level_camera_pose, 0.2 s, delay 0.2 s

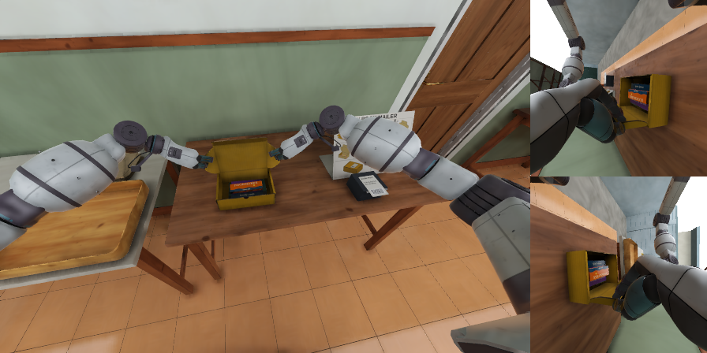R 54 488 586, -47 71 53, -74 1 -67, 0, tips 21 48 152, 28 64 154, 6 69 154. L -249 487 539, 29 70 65, -91 -1 42, 0, tips 22 -48 152, 31 -64 153, 5 -69 154. Base. Head -9 47. Camera 1460, 0 73 68, 100 0 0
R514622396453571553426501433000t500500500i500500500m500500500 L438622385529570565409499542000t500500500i500500500m500500500 B500500500 E500500

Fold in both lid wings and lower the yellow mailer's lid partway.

R507622391478570568405501468000t505531486i501479489m501490495 L446622382501569572400500502000t504468485i497520490m501511494
